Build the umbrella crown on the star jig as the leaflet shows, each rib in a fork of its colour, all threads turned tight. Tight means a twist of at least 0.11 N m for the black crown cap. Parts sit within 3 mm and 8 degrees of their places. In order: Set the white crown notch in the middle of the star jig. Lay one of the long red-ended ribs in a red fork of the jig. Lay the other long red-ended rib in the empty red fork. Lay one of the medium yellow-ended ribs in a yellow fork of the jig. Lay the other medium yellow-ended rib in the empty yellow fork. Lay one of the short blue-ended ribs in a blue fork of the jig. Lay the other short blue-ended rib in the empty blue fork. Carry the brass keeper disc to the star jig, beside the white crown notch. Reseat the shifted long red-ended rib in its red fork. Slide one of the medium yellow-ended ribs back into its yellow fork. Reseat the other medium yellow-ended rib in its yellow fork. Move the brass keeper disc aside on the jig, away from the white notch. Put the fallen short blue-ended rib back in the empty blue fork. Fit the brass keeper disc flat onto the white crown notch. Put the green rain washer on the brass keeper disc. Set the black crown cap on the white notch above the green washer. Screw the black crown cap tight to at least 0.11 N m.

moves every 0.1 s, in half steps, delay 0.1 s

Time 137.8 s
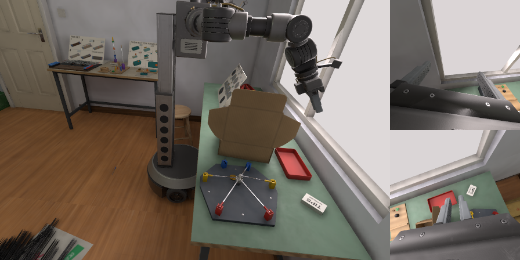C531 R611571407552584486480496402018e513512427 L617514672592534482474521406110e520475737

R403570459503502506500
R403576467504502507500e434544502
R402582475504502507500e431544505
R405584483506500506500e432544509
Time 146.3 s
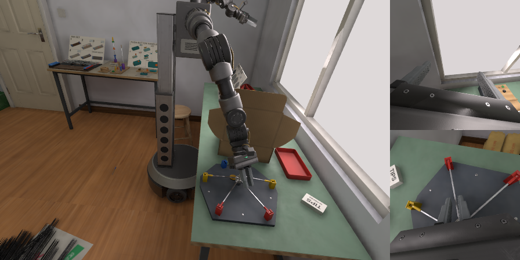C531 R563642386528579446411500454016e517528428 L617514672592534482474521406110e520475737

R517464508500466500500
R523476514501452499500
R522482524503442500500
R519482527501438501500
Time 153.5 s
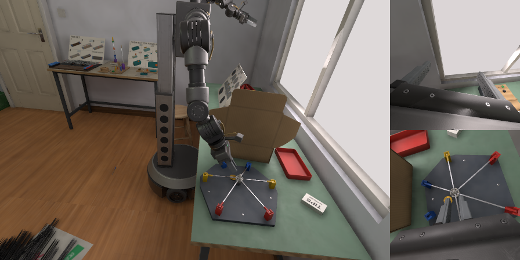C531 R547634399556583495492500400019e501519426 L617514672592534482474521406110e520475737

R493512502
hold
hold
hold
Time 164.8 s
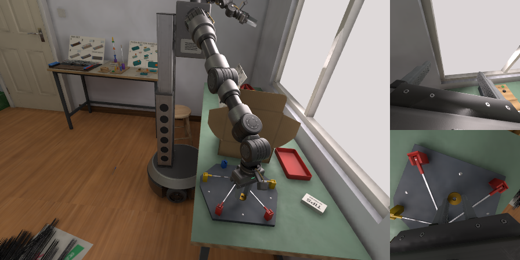C531 R555646376500600500410500455030e531558442 L617514672592534482474521406110e520475737

R494482503e514398457
R485476507e505400460
R478474514500502500500e493418470
R471470519
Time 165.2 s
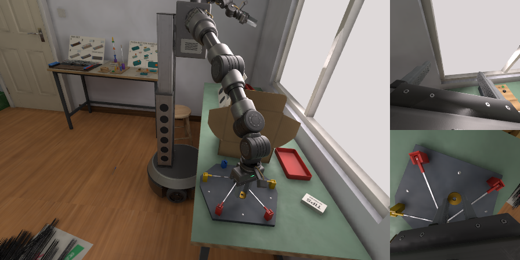C531 R553643376500600499410500456030e533539434 L617514672592534482474521406110e520475737

R458476532
R447486540
R441496546e425458477
R444504546
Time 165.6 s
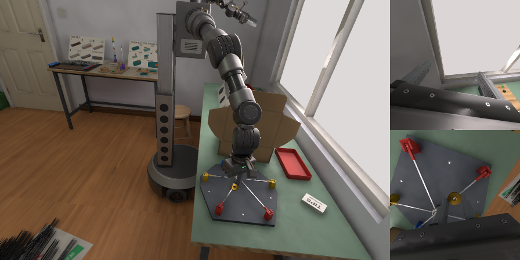C531 R543639383500600499410499456030e521526429 L617514672592534482474521406110e520475737

R457516533
R476534522
R489544509e510528507
R497546503e511540508
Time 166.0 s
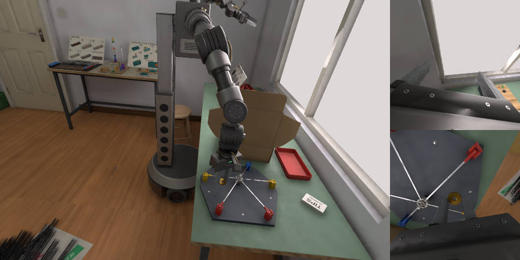C531 R535644390499600500410499456030e517527428 L617514672592534482474521406110e520475737

R497536500
R500522500
R500510500
hold
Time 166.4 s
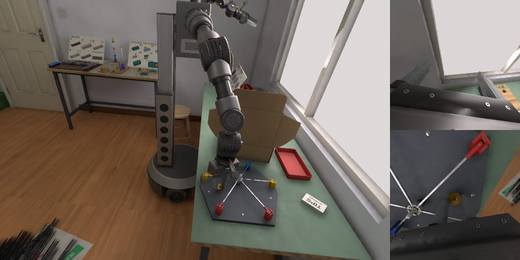C531 R535651390499600500410499456030e519532429 L617514672592534482474521406110e520475737

hold
hold
hold
R499504501
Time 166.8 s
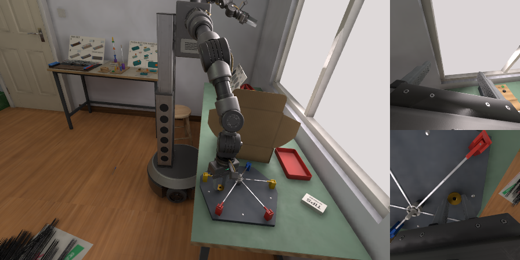C531 R536651390499600500410499456030e519532429 L617514672592534482474521406110e520475737

R499508501501500499500
R500512500
R501510499
R500510500
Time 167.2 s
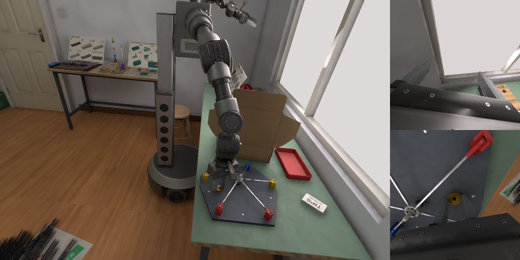C531 R535653390500600500410500456030e520534430 L617514672592534482474521406110e520475737

R501510501
R501508501
hold
R500500500
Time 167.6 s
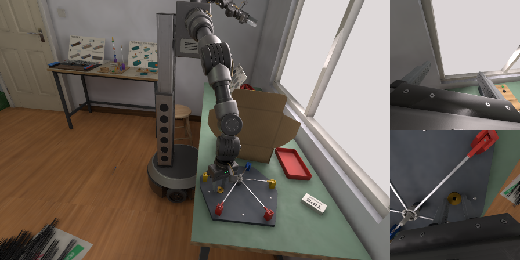C531 R536654390500600500410500456030e520536431 L617514672592534482474521406110e520475737

hold
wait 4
R499500499500500500513
hold
hold
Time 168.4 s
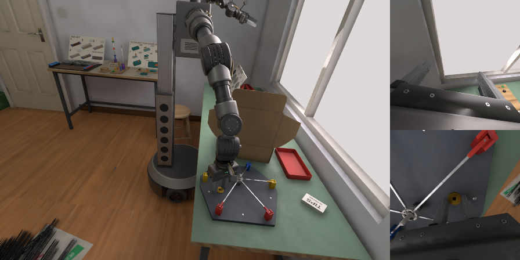C531 R535654390500600500410500456031e520536431 L617514672592534482474521406110e520475737

hold
hold
hold
R500486500
R500470500
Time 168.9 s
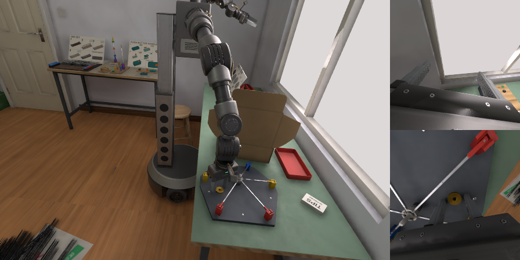C531 R535654390500600500410500456043e520535430 L617514672592534482474521406110e520475737

R500448500
R500434500
R493420502497498500500
R480414506494496500500
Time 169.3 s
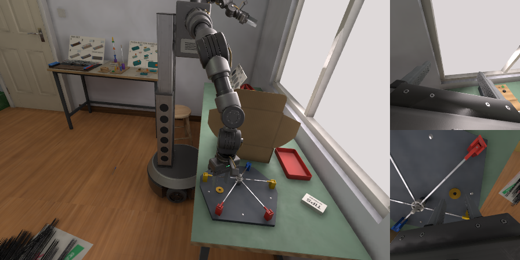C531 R535643390500600500410500456043e512524427 L617514672592534482474521406110e520475737

R461412512492490500500
R442416516489486500500
R425424522489484497500
R417438525489484495500e374448523
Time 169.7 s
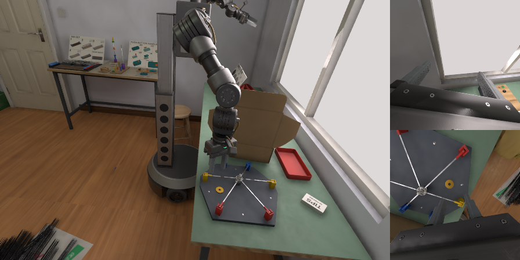C531 R526625393501600492414497449043e489511427 L617514672592534482474521406110e520475737

R408458528490482493500
R406474531493482490500
R406488534491482489500
R406498537491484489500e404476547
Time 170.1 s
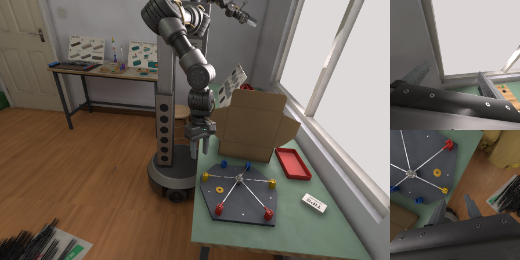C531 R507617399508599486421498439043e466501435 L617514672592534482474521406110e520475737

R409508537493484490500e412490548
R414518537494486489500
R421528535491486486500
R435534532487486485500
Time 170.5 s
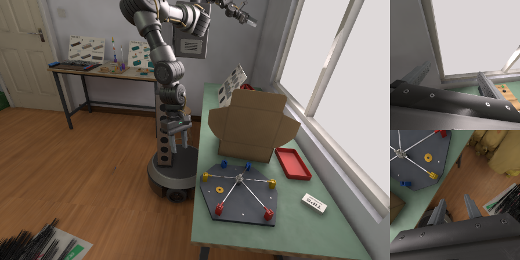C531 R489620407518597482428500430043e449501445 L617514672592534482474521406110e520475737

R452530529487486487500
R471522522490490490500
R486512512494494494500
hold
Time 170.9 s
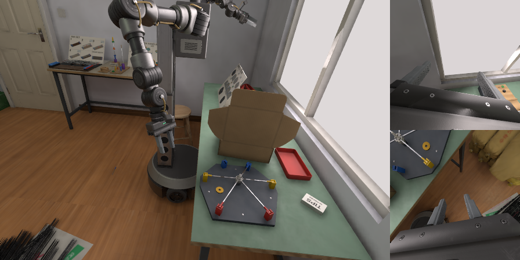C531 R480625412528593476434500425043e439506452 L617514672592534482474521406110e520475737

hold
hold
R496500504504512501500
R489500509511524503500
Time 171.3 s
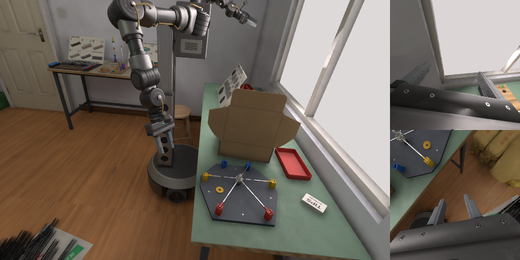C531 R480626412528593476434500425043e439506452 L617514672592534482474521406110e520475737

R485500513516532504500
R486500514516534504500
R485502516517536505500e501500499
R485502516518536504500e503500497
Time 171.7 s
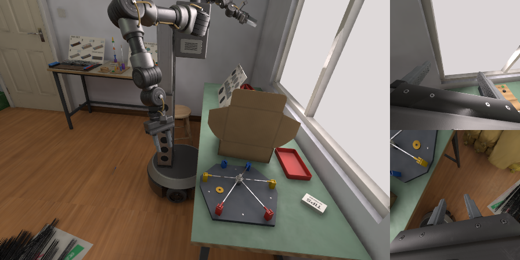C531 R477626415520596480419505442043e440505452 L617514672592534482474521406110e520475737

R485502516518536504500
R485502516517536505500
R485500516517536505500
R485500516518536504500
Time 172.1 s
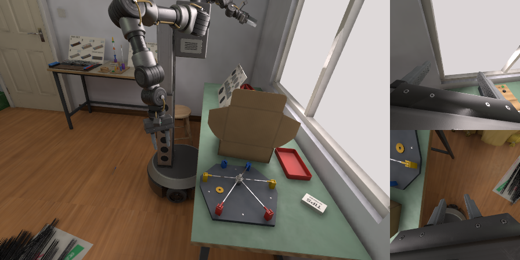C531 R473626419513599488406508466043e441504450 L617514672592534482474521406110e520475737

R485500516518534504500
R486500517517534505500
R486500517517536505500
R486500517516536504500
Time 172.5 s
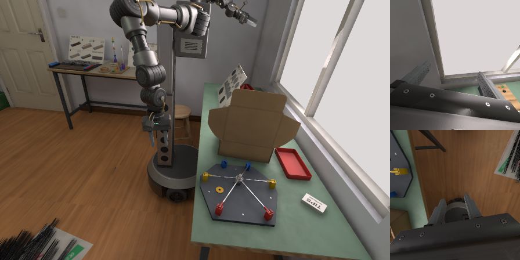C531 R470626422508600498401508492043e443504449 L617514672592534482474521406110e520475737

R487500516517536503500
R487500516518534504500
R487500516518534504500
R487500516516532504500
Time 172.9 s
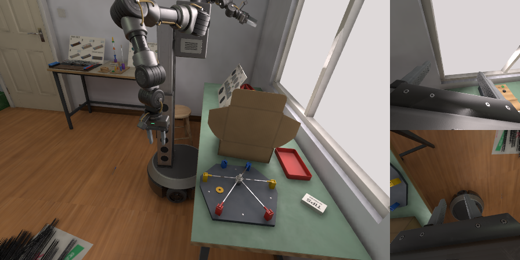C531 R467626425506599509402504519043e443505448 L617514672592534482474521406110e520475737

R490500513513524504500e494508503
R494500509509516503500
R496500504504508501500
hold
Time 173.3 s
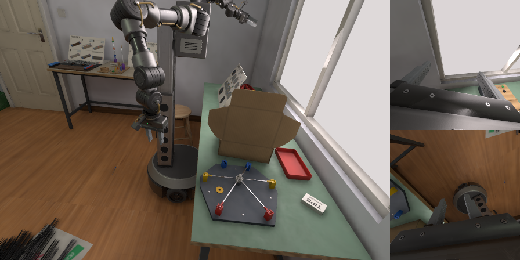C531 R466626428506599516406500535043e443507449 L617514672592534482474521406110e520475737

hold
R500500500500500500500
R507500498499500499487
R538508484493504496500
R574516466486508492500
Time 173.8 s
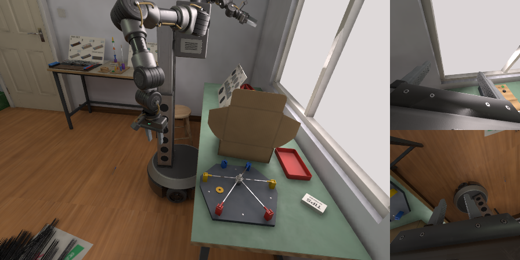C531 R467626427507599515407501536043e443508448 L617514672592534482474521406110e520475737

R601520453481510488500
R614516446480510486500
R619506446481506485500e529534478
R622494446483504483500e532530478
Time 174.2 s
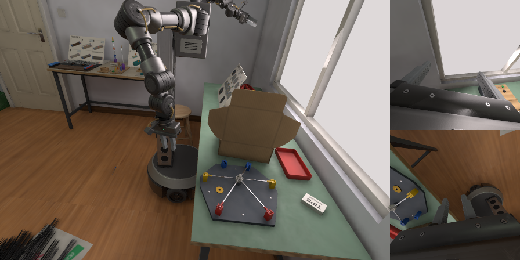C531 R488630417516599502410514541030e448515444 L617514672592534482474521406110e520475737

R621486450486502483500e538526475
R621482450488502483500e542526474
R622476452488500483500
R622470454488498483500
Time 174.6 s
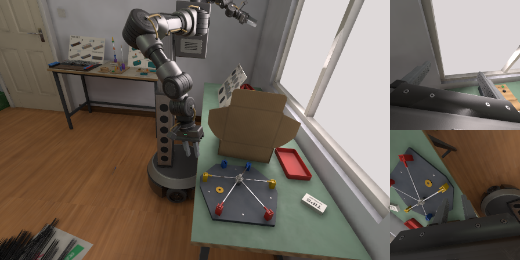C531 R513627407527596492413528540030e457520439 L617515672592534482474520406110e519476737

R622466457490498485500
R622462460490498485500e559510474
R621456464490496485500e553508479
R620452469490496485500e556504479
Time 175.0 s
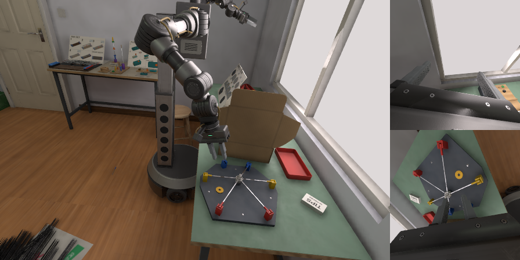C531 R539620398538591486416541536030e469522433 L617514672592534482474521406110e520475737

R621450473491494483500e563500478
R620446477493494485500e563494481
R619442484491492486500e565494482
R616440490493492487500e566494483
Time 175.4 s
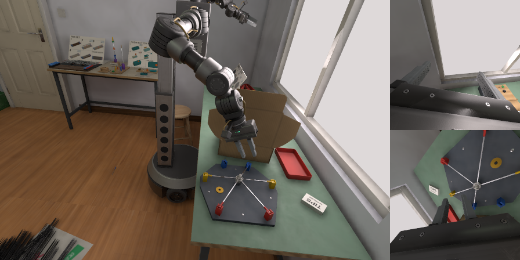C531 R564609392549586482420552530030e483521429 L617514672592534482474521406110e520475737

R613436496493492487500e562490488
R612434503493492487500e562490491
R610430510493492490500
R605430518494490492500
